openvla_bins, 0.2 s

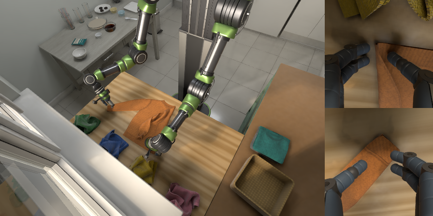R -377 -23 1202, 6 53 85, -79 -49 37, 36, tips 0 -27 145, 12 26 147, -12 26 147. L -48 264 1037, 7 53 85, -87 -38 31, 26, tips 0 22 145, 12 -22 146, -12 -22 146. Base. Camera 1833, -7 -53 -85

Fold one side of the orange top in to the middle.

128 128 128 128 128 128 73 128 128 128 128 128 128 128 128 128 128 128 128 128 128 128 26 128 124 127 128 131 127 128 131 127 128 128 128
